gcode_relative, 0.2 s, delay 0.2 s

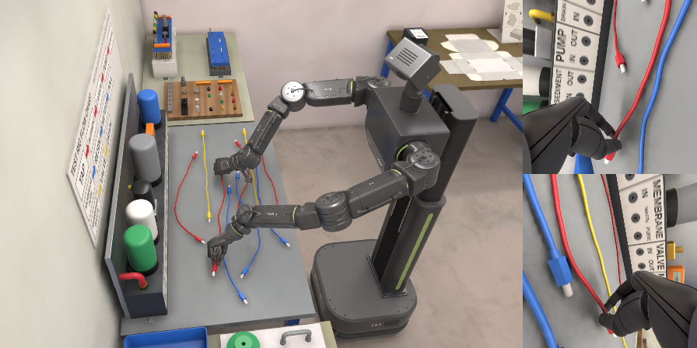R 662 -195 27, 3 -57 -82, 100 5 0, 0, tips 13 32 104, 14 47 104, 6 37 56, -8 35 50, -18 34 45. L 713 234 27, 17 55 -82, -96 28 -1, 0, tips 13 -32 105, 14 -46 106, 5 -37 54, -8 -34 49, -18 -34 44. Base. Camera 728 1106 1279, -13 -71 -69, -99 14 4

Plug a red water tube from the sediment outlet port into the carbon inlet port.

T1 G91 G1 X0.1 Y0.6 Z1.7 A0.0 B0.0 C0.0 S0.3
T1 M100 (middle) 0.0 1.1 -0.9
T2 G91 G1 X0.1 Y0.0 Z1.3
